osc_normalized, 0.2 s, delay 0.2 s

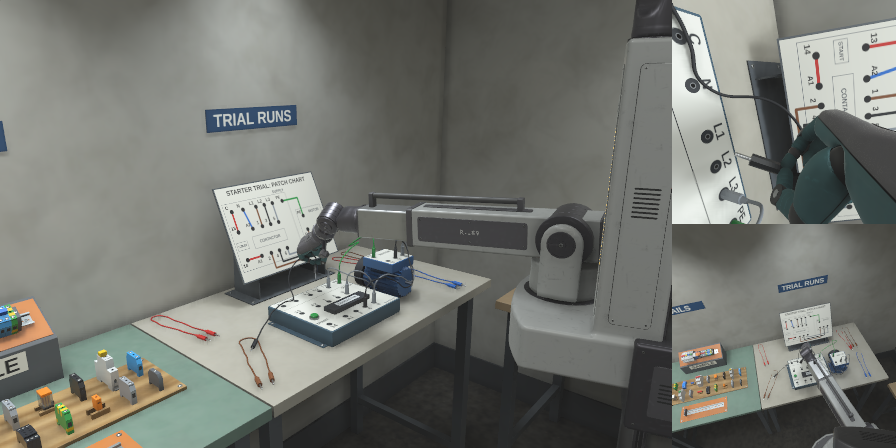R 749 -171 126, -5 -58 -82, 100 2 -7, 0, tips 17 41 103, 20 52 103, 7 33 71, -8 29 65, -17 31 57. Base. Camera 34 1213 667, 41 -88 -26, -91 -42 -1

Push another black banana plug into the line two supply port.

[-0.056, -0.048, -0.052, -0.193, -0.091, -0.251, 1.00, 0.000, 0.007, 0.000, 0.000, 0.000, 0.000, 0.000, 0.000, 0.000, 0.000, 0.000, 0.000, 0.000, 0.000, 0.000, 0.000, 0.000, 0.000]
